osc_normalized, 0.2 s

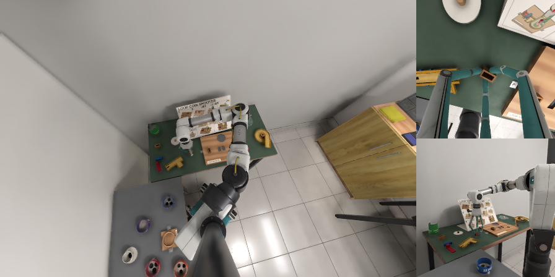R 417 -235 26, 0 0 -100, -71 -70 0, 20, tips 0 -17 199, 15 9 199, -14 8 199. Base. Head -48 64. Camera 54 -55 1048, 29 -32 -90, -74 -67 0

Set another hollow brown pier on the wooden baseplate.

[0.000, 0.000, 0.000, 0.000, 0.000, 0.000, 0.94, 0.000, 0.000, 0.000, -0.003, -0.006, 0.000, 0.000, 0.000, 0.000, 0.000, 0.000, 0.000, 0.000, 0.000]
